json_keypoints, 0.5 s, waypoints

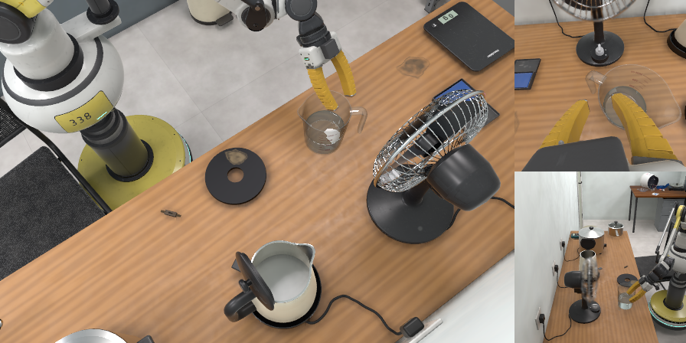R 566 558 121, 64 3 -77, 13 -99 7, 44. Camera 989 101 1036, -38 17 -91, 56 83 -8
{"arm": {"points": [488.7, 554.1, 213.3, 561.7, 589.5, 119.3, 569.9, 525.9, 123.7]}}

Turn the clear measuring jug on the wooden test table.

{"arm": {"points": [488.8, 554.1, 213.4, 564.5, 567.8, 120.8, 567.1, 547.6, 122.2]}}
